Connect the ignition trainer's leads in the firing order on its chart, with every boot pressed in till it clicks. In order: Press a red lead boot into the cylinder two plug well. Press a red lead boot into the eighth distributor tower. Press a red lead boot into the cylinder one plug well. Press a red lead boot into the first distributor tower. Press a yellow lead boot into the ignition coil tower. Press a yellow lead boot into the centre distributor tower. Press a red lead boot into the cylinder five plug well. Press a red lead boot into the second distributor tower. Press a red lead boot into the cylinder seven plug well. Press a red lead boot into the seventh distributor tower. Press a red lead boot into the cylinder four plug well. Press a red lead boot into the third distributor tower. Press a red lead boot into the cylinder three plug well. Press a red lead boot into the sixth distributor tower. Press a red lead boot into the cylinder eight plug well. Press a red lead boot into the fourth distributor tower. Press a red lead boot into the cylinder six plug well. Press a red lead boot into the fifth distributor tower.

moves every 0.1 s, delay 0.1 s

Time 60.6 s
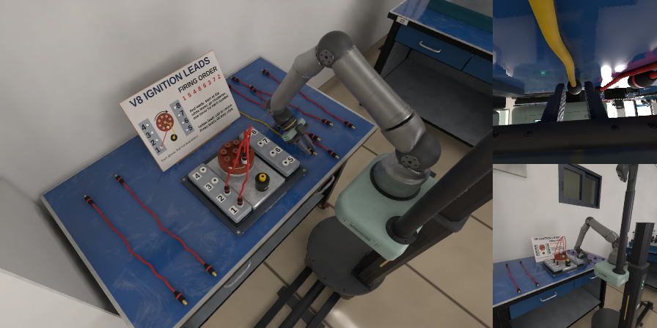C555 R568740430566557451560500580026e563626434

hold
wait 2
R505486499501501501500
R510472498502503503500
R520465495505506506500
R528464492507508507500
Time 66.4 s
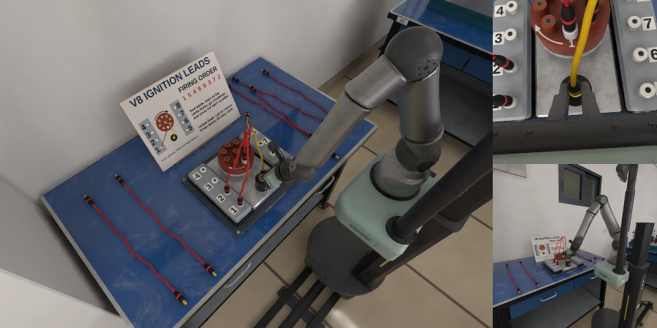C555 R516716386459581541570500571015e583589376

hold
hold
hold
hold
hold
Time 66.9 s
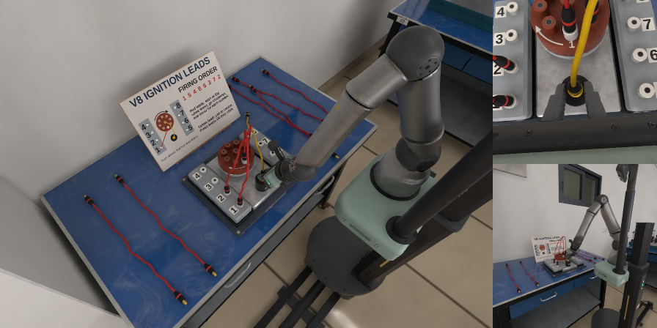C555 R516715386459581541570500571024e583589376

hold
R504494497
R510483491
R514478488500496498500
R516481490499491494500
R514489495498488490500
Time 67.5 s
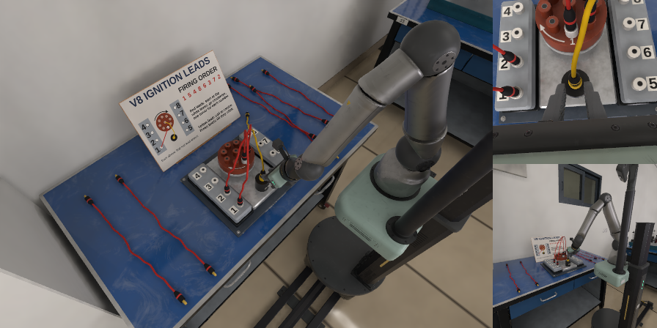C555 R520709382458582540569499573024e591585376

R511497498499486489500
R508503501499485489500
R508504503499485489500
R507504505500485488500
R505505506501485488500
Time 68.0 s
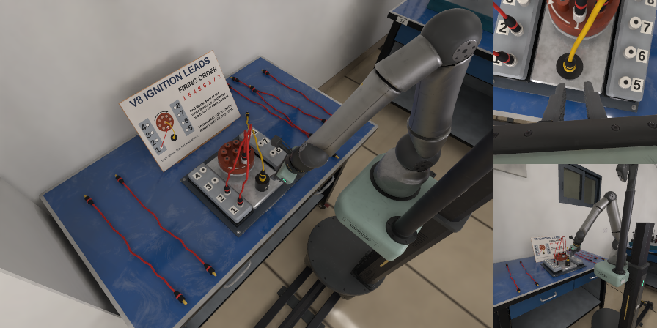C555 R526707382466590528546490588024e599583380

R503505508501485489500
R503504511501485489500
R501504514501485489500
R499503516502484489500
R497502520502484489500
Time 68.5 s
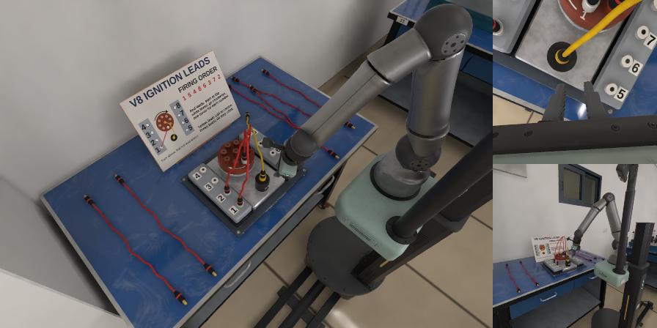C555 R528710387479595522517482597024e596583386

R495500524501485490500
R492499529500485490500
R489497533500484490500
R486496537500484489500
R484495541500484489500
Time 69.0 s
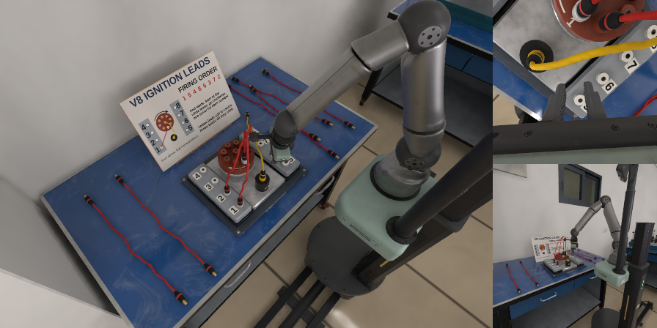C555 R524709401492598519484480597024e591586396

R483494543499485490507
R483494544499485490500
R482495544500485489513
R482497543500485488500
R483498541501485489514
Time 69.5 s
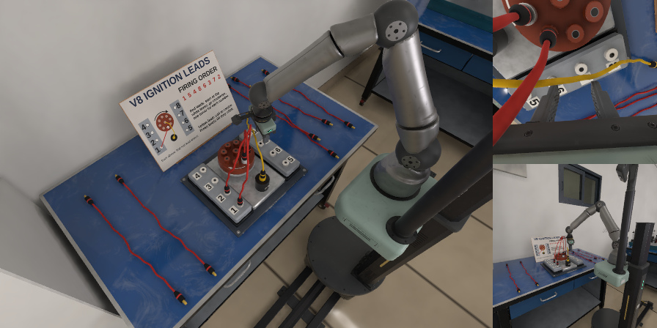C555 R515706424507598517453488588044e583594411

R484498540502485489500
R486499537502486489513
R487502535503486489500
R488503534504485489513
R488504532505485490500
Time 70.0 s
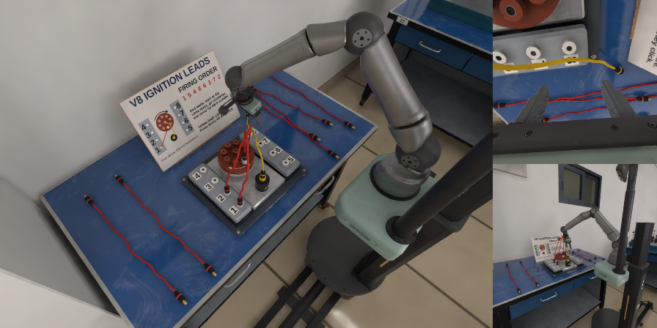C555 R507706446523595523430499571071e572607421

R489505530505485490514
R491506528506485490500
R491508526506485491500
R492510525507485492500
R493512523507486492500e489516503
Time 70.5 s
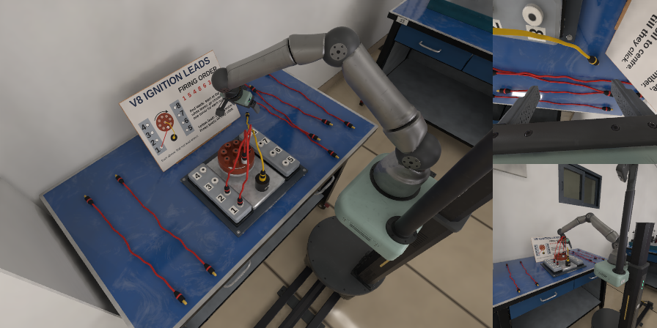C555 R501709462532586539413510549098e562618424

R494514520507487493500
R495516515506489494500
R497517507505492496500
R499513503503495498500
R500506501
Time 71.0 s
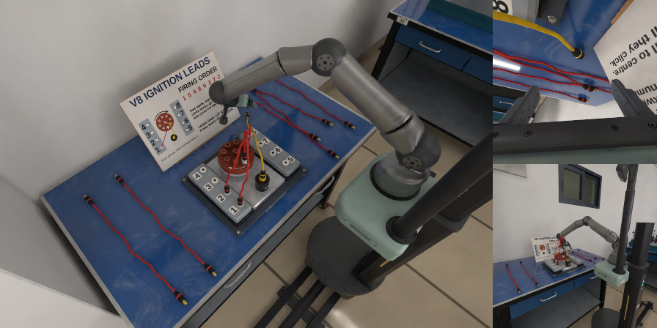C555 R498717471531577556406517530098e557626424

R500501500
hold
hold
hold
R503509506499496503460
R506518513498491506460
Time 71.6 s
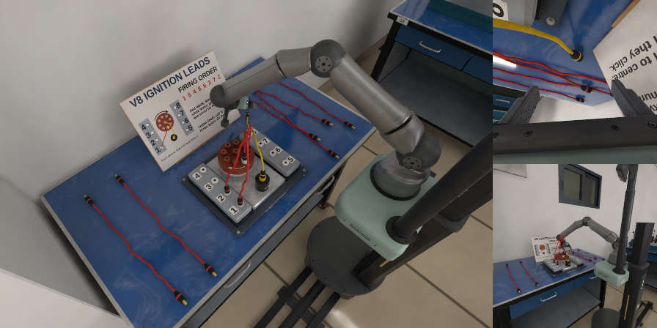C555 R498719471530576557405516528098e556627424

R508524518496488508460
R508528518495486509469
R508531516495486509500
R507531512496488507500
R504525505497492505500
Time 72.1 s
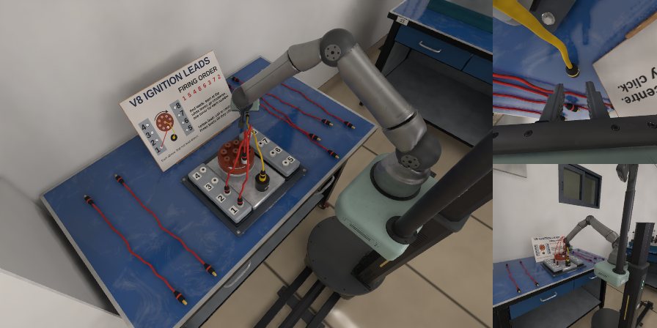C555 R502734481505583555400503504028e564623431

R502518500498496502500
R501509499
R500503499
hold
R500500500500500500471
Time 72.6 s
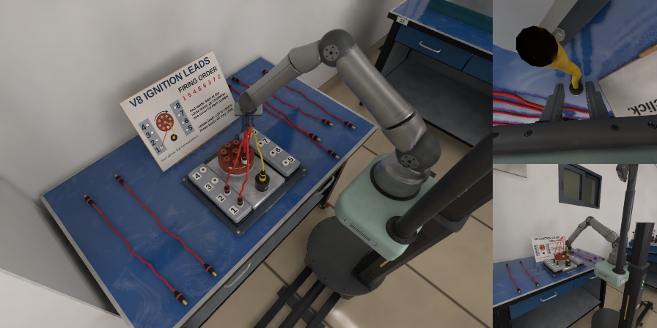C555 R503740481499585553400500498028e564625434

hold
hold
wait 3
R500486499498500500500e509492503
R500470497496501500500e517483503
R500459488492502500500e522478502
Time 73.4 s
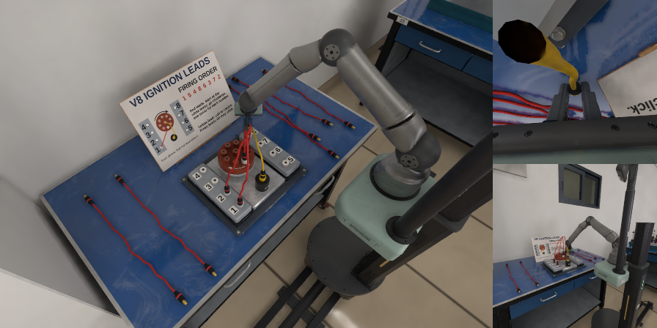C555 R503738481499585553400500498016e566624434

R499456478488503500500
R499456471485503499500
R499458466483503499500
R499461462481504500500
R499463459481504500500
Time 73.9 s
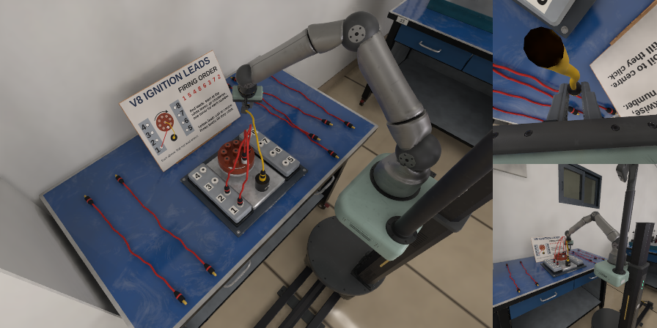C555 R503715468502595532400501503016e578612434

R498466457481503501500
R498468456480503501500
R498471455480503501500
R496475453480503502500
R492481451480503503500e507502508
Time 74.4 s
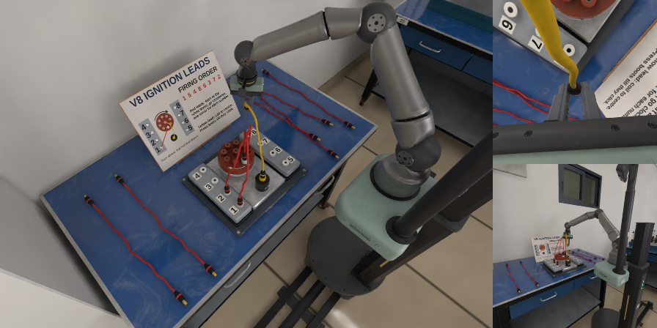C555 R502697445501600497400501509015e586607435

R489488451480502503500
R487494456481503503500
R486497461481503503500
R488498467481504503500
R490502472481504503500
